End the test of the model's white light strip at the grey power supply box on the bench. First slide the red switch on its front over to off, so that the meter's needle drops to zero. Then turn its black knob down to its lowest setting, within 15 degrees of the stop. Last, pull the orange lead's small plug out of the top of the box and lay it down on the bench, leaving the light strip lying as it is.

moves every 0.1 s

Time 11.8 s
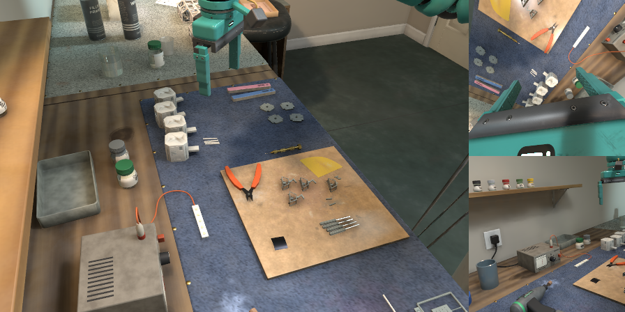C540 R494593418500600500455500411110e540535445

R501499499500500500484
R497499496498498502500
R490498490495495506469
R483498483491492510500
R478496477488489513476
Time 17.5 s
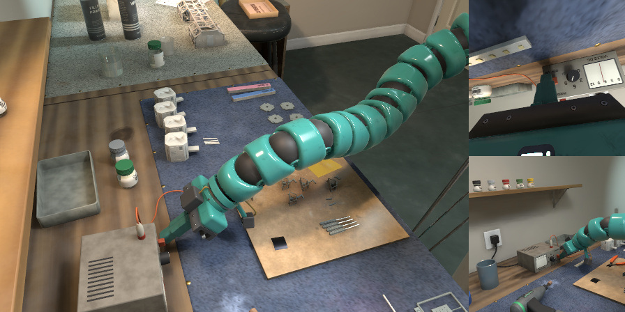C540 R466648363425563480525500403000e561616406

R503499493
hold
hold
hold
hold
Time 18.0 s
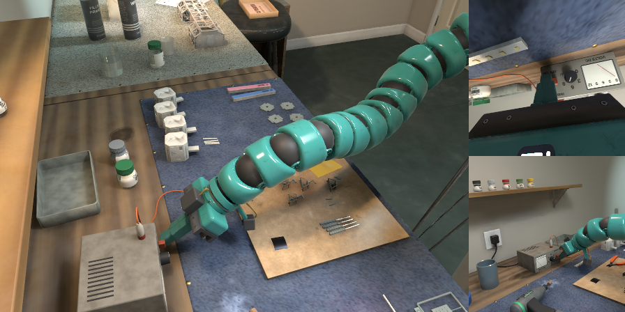C540 R467648362425563481525500403000e561616406

hold
R507499500
R512499502499499499533
R515500501492499497500
R514500498483499494500
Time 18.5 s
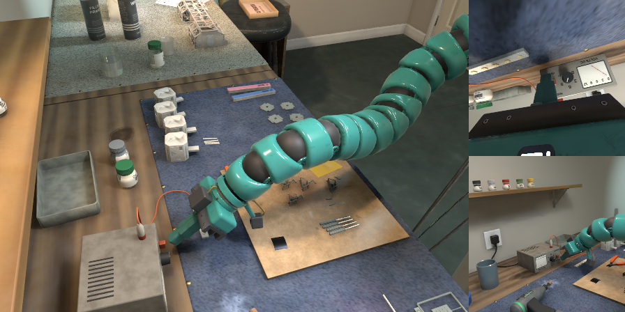C540 R471648362427563475526491404008e565619406

R511499495478499492500
R511500490475499491500
R509499486474499491500
R506497484474499491500
R502498484474498491500
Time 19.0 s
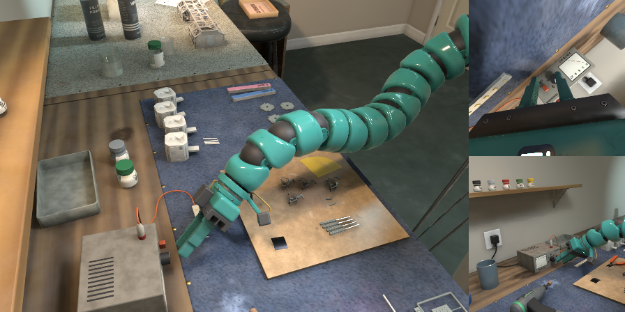C540 R476648355437556446522446419033e565622415

R500499485474498491500
R497498489477499492500
R495497493481499494500
R493498496488499496500
R491500498
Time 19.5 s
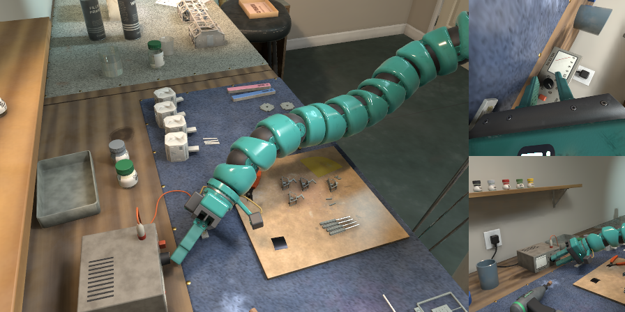C540 R473648350444543429515421441033e556623426

R491499499
R493499499
hold
R499498501
hold
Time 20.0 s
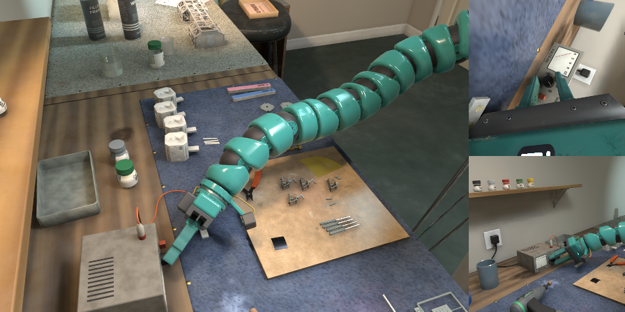C540 R470648350444543429515421441033e552620427

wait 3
R501499499
R502498499
hold
R501499500
hold
hold
R501499500500500500485
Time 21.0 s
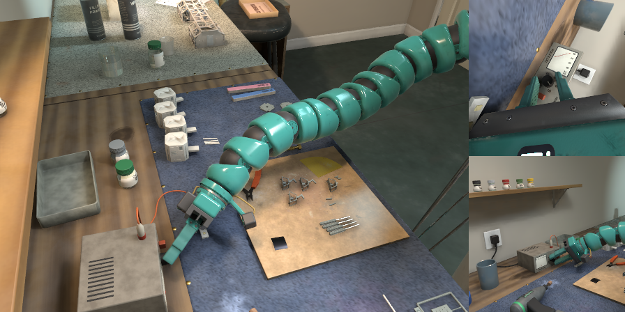C540 R470647350444543429515421441033e552620427

hold
hold
hold
hold
hold
R501501500504502503500
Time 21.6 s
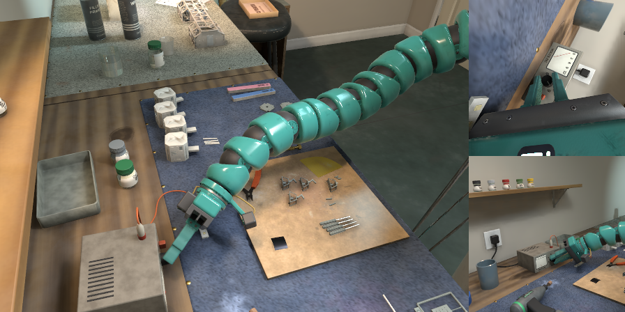C540 R470647350444543429515421441021e552619427

R501501500509506508496
R501501500516507511500
R501501500523504510500
R501501499528501509500
R500501500530501510500
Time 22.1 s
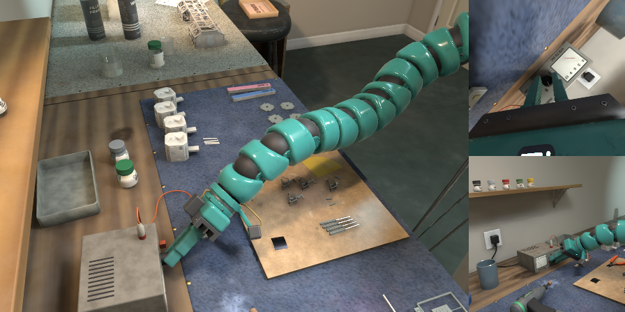C540 R470648351432553449521448417021e560619415

R500501500530501512500
R500501499529500513500
R500500499529500513500
R500500499530499511500
R501500499531499509500e501486476
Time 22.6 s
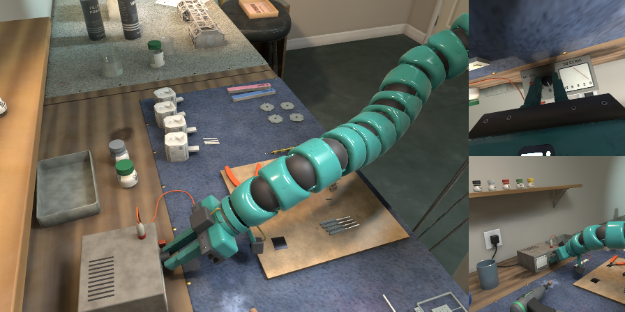C540 R470648352419555482524504403021e564617399

R501500499531499505500
R502500499529500503500
R502499499523501501500
R502498498515501501510
R503498498506500500505
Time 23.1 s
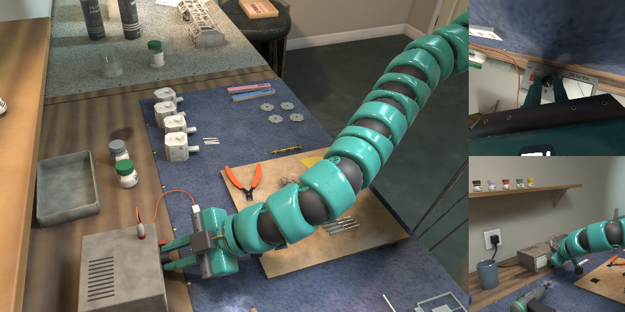C540 R469648352415553508521547414021e562604386

hold
R502499498500499500500
hold
hold
R504499501
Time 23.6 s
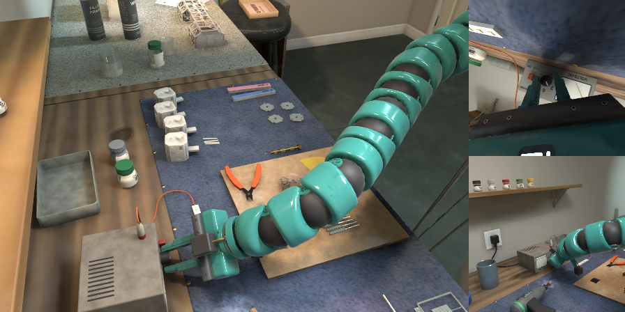C540 R469648351415553508522548415026e562603385

R509499502499500500500
R512500503493500499506
R512502502480499496500
R508500501468499494500
R504500502461500490500
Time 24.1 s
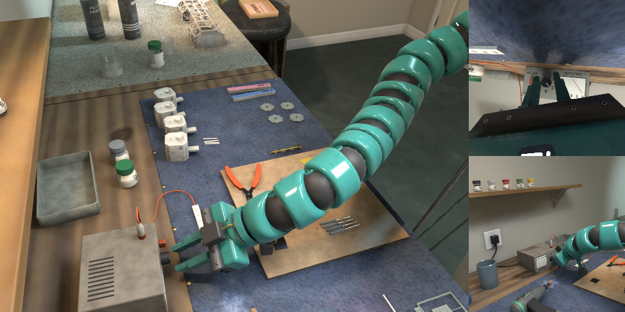C540 R474648352419558493525523406026e566612396

R502500500458500486500
R501499498458499485500
R500498499458498484500e489516539
R500498497458498485500
R497496497460498488500
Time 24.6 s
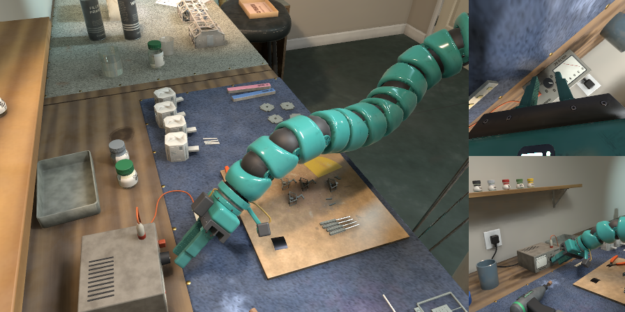C540 R474648352435555447520446418032e562620415

R495498496467497490500
R490499498480496493500
R489501500492497495485
R494500500
R499499500
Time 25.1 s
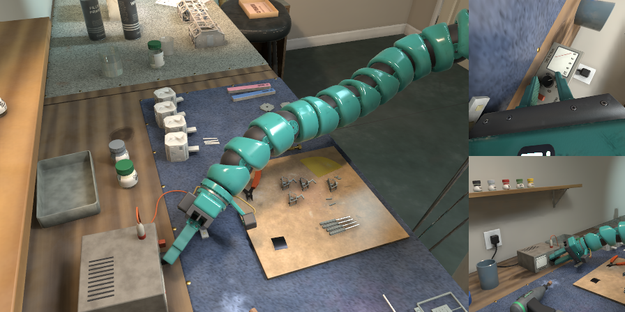C540 R470647350444543429515421440032e552618428

hold
R501499500
hold
R500500500502502502500
R500501500507505506496
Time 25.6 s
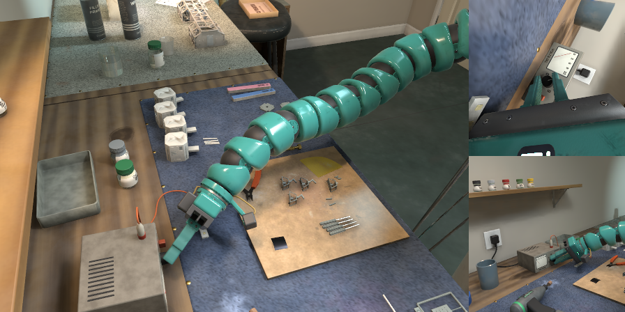C540 R470647350443543430515422439021e552618428

R501500500512507510505
R501500500519504510500
R501500500526501508500
R501500500530500509500
R500500499530501511500
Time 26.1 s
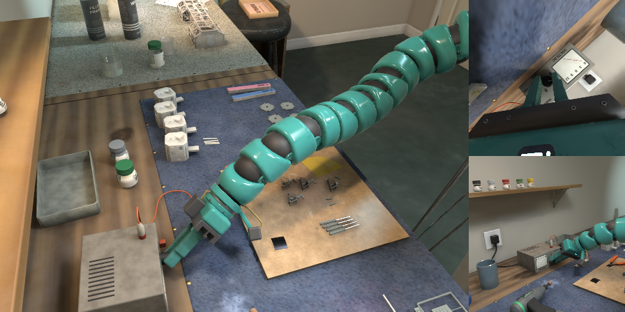C540 R470648351430554453522454414021e559615416

R500500499530501513500
R500500499529500513500
R500499500530499512500
R500499499530499510500e501485476
R501500499531499507500
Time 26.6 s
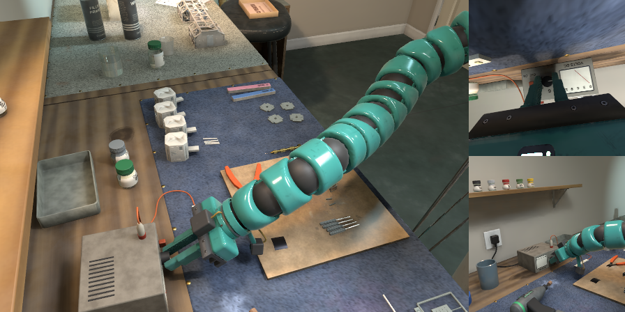C540 R470648352417554485524510403021e563612400

R501499499531500504500
R502499499526501501500
R502498498518501500500
R502498498509501500500
R502498498503500500500
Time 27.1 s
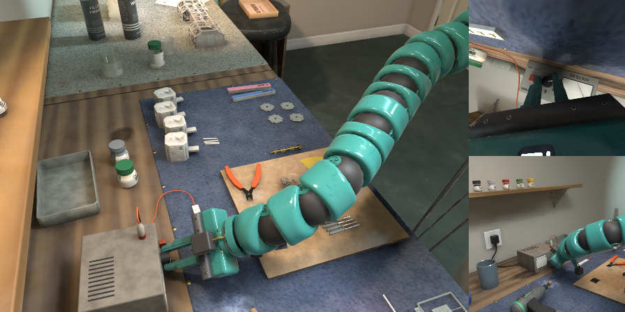C540 R469648352415552509521548415021e561601385

hold
hold
R502498498500499500510
R502498498500499500506
hold
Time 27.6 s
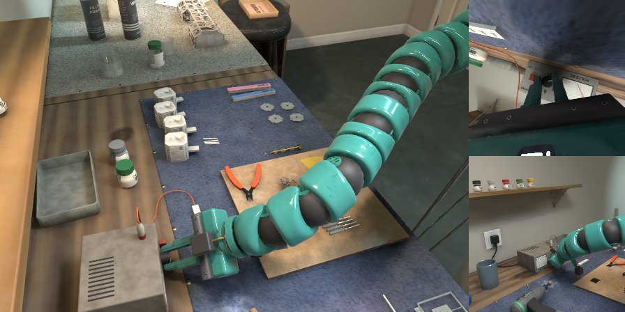C540 R469648352415552509521549415021e561600385

hold
hold
hold
R504499501
R510499502
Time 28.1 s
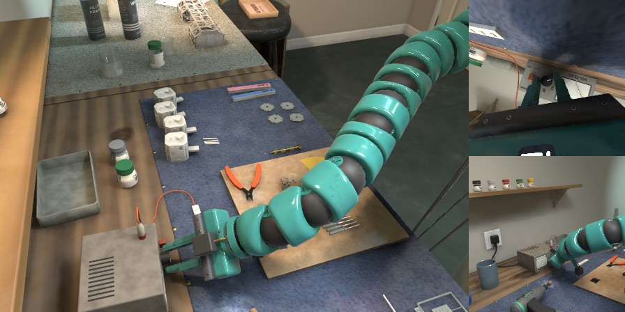C540 R471648352415553508522548415027e562600386

R513496502498499499500
R511489502493498498500
R507483504489496497503
R503480507488495497500
R498478509487495496500
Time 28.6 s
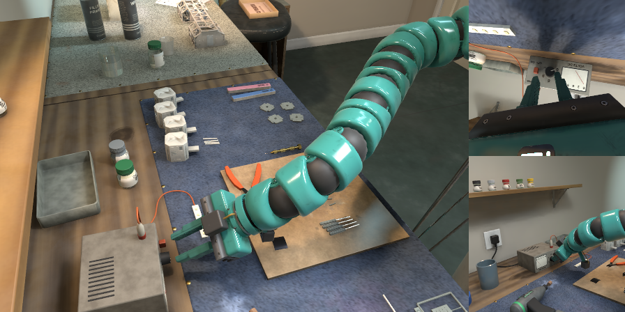C540 R474641354418557495529534410030e562598398

R493477509487495496500
R487479509487494496500e489500530
R482484507487494496500e488507524
R478488505487495497500e482503520
R477494500488495498500
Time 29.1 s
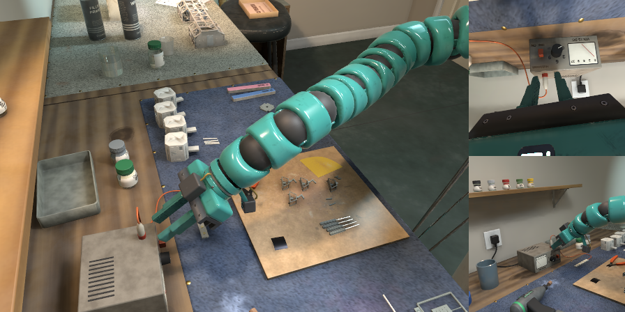C540 R466632357423558474539510408030e556597412

R479497497490496498500
R485501496492497498500
R491501496495498499500
R496500498
R499498499499499500500
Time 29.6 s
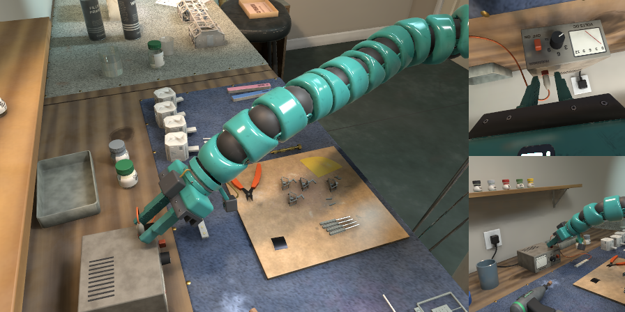C540 R459633355426558465543500410030e549594414

hold
hold
hold
R501499500500500500477
hold
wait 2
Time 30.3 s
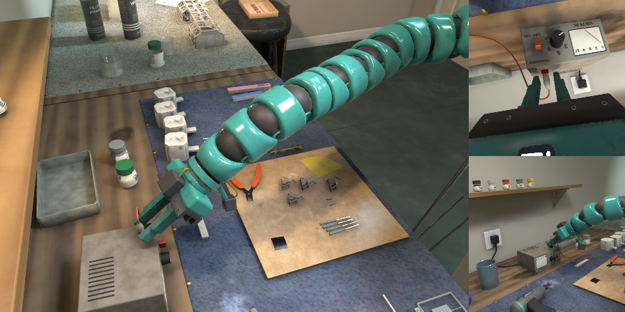C540 R459633355426557465543500410016e548594415

hold
hold
R502498499
R502495499500500500495
R502491499
R502487499
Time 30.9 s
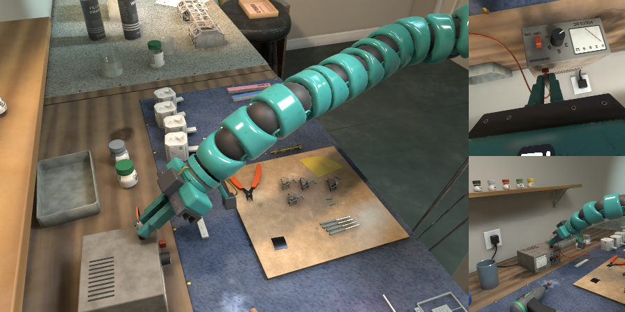C540 R459631355426558465543500410011e548593415

R502484500
R501486500
R500489500
R501494500
hold
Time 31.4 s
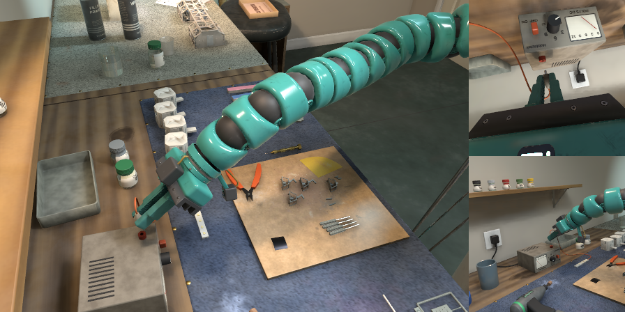C540 R459626355426558465543500410011e548589415

hold
R501499500
R501498503503498502500
R503498508509494505500
R504497513516490507500
R505498519522486509500
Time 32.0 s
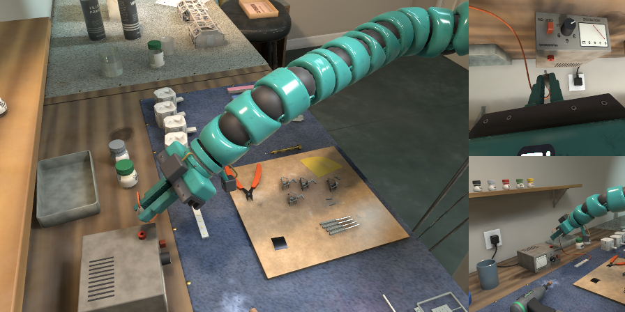C540 R460625359425557466552518416011e549586418

R505500521526484510500
R504501523529482510500
R503501522530482510500
R502502520530482510500
R501504517529482509500
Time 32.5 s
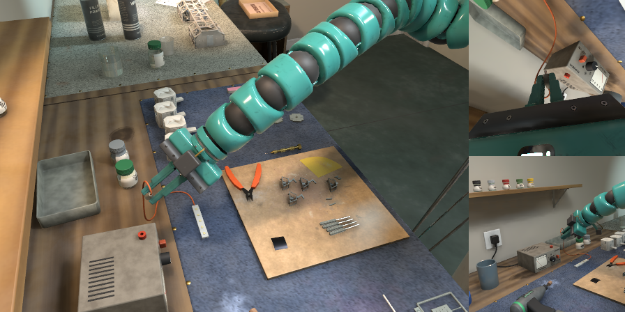C540 R461626370424559472565565459011e551573422

R501506515527483508500
R499507514525484508500
R499509512526483508500
R498512512529482508500
R497515511530481508500
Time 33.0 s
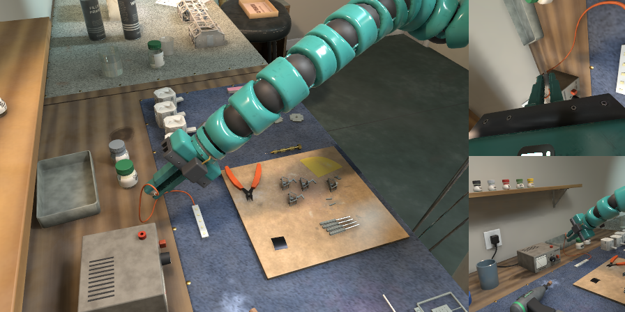C540 R460632378423560477557580518011e551574424

R496517510530481508500e494543515
R494519508530481507500e493548514
R491522511534479508500e493540507
R489527512535478509500e493524499
R492525504529481507500e493510490
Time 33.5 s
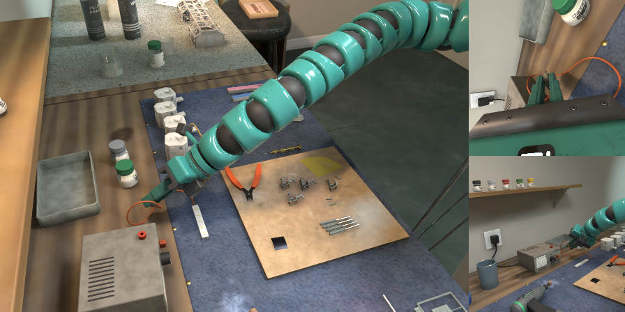C540 R456644381423561483532560573011e548588426

R494520499524484505500e493503487
R496520499520487503500e492502484
R498514498512493502500e496504490
R500508499
R501505500
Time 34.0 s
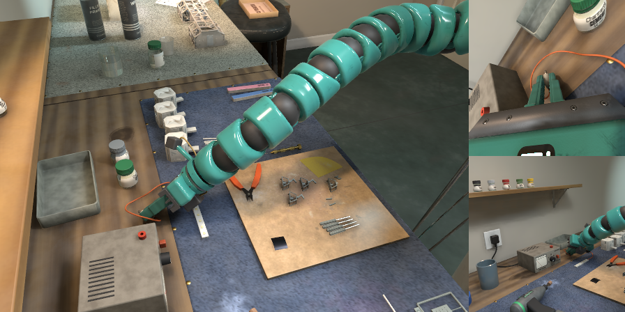C540 R454652381422562486517542589011e545590421

hold
R501500499
R501499500500499500500
hold
R501499500
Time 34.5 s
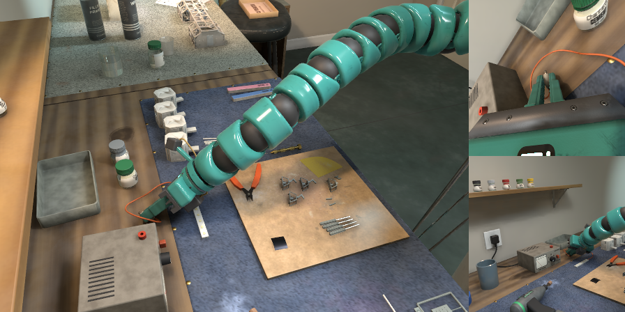C540 R454652381423562485517542589011e545591421

R501500500500500500510
R501500500500500500508
hold
hold
hold
R501501501e500508502
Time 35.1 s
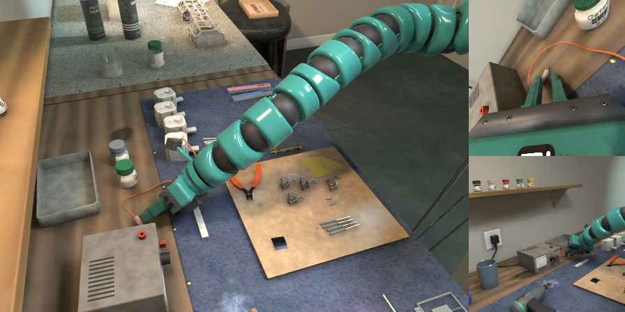C540 R454652381422561485516542589018e545591421

hold
R501501500
hold
hold
R501500500
Re508537507
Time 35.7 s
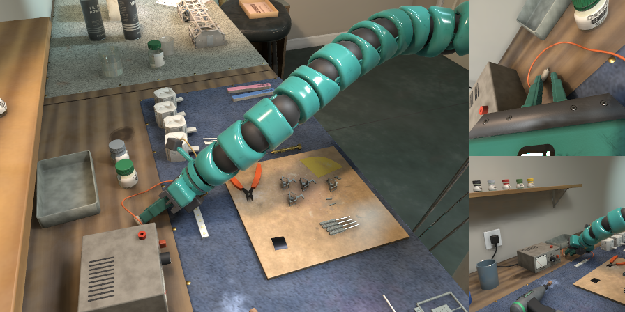C540 R454652381422561486516542589018e545592421

Re511550506
Re511545502
Re509532498
Re505521495
Re505517494
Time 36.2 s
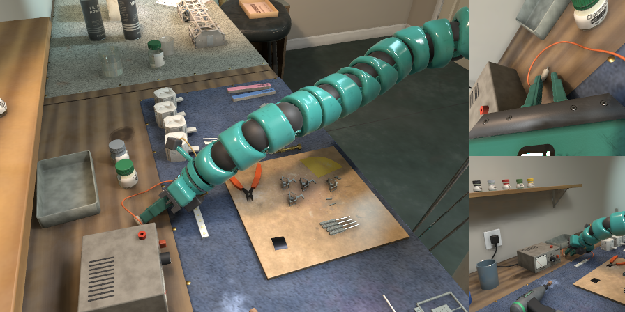C540 R454652381423562486517542589019e550609422

Re505515494
Re504513494
Re504512493
Re503511493
Re503511493
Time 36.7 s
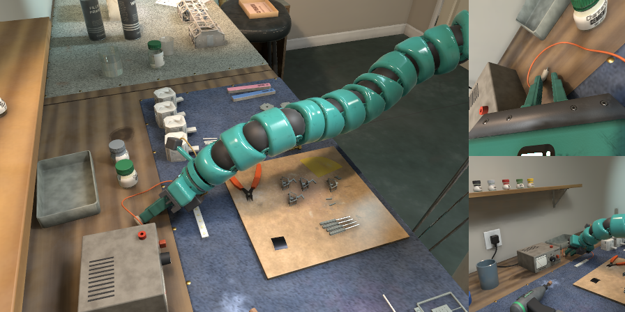C540 R454652381423562486517541589019e552615418

hold
R504497500e506509495
R510492501e513510494
R519481503e520507492
R527474504e526503489
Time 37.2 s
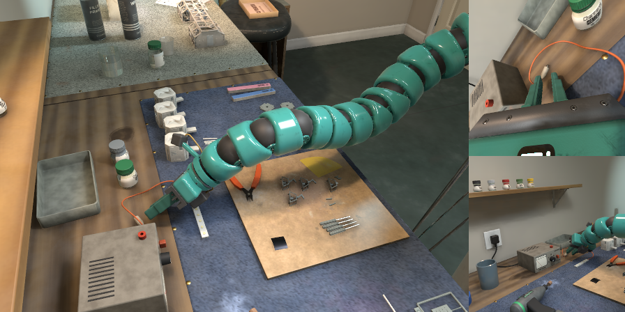C540 R458649381423562485516542589019e557620415

R529466505500501501500e527496486
R528461506500501501516e526490485
R522460505e517484487
R514463503e506482490
R508475501
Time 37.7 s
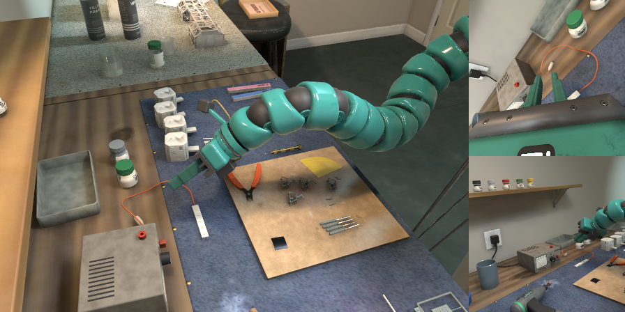C540 R471630384422561485516543589019e569615408

R503488501
hold
hold
hold
hold
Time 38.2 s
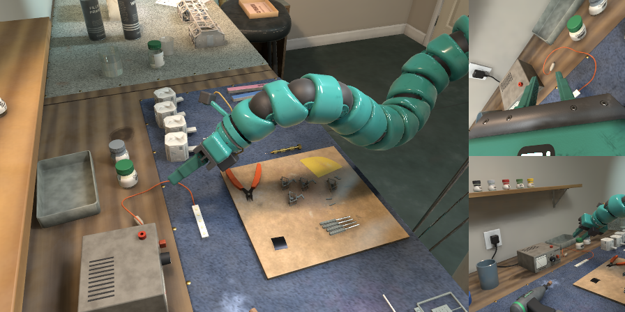C540 R471627384422561485516542589035e569613407

hold
hold
hold
hold
hold
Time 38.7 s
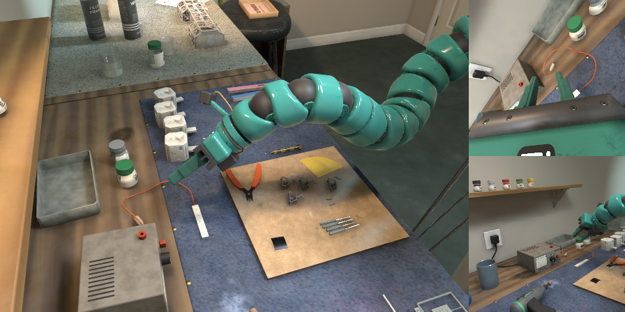C540 R471627384422561485516542589035e569613407

done
